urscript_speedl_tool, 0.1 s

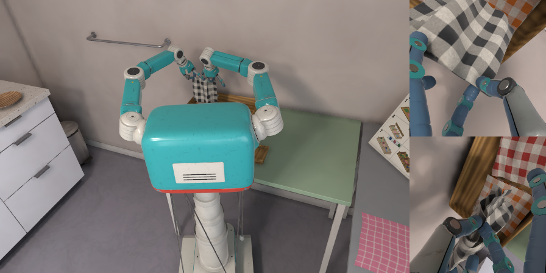R -28 857 1582, 7 88 47, -64 40 -65, 0, tips 0 -2 122, 75 0 122, 0 8 124, -75 0 122. L -141 855 1629, 34 87 35, -52 49 -70, 0, tips 0 6 123, 75 0 122, 0 -6 123, -76 0 122. Base. Camera 1095, -6 62 78, 100 9 0

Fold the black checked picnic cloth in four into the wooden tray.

speedl(in_tool([-0.006, -0.056, 0.068, 0.20, -0.14, 0.01]), a=5) # right
rq_move(255) # right
set_thumb([0.000, 0.000, 0.000]) # right
set_index([0.000, 0.000, 0.000]) # right
set_middle([0.000, 0.000, 0.000]) # right
set_ring([0.000, 0.000, 0.000]) # right
speedl(in_tool([-0.029, -0.067, 0.071, 0.25, -0.11, 0.07]), a=5) # left
rq_move(255) # left
set_thumb([0.000, 0.000, 0.000]) # left
set_index([0.000, 0.000, 0.000]) # left
set_middle([0.000, 0.000, 0.000]) # left
set_ring([0.000, 0.000, 0.000]) # left
set_base([0.000, 0.000, 0.00])
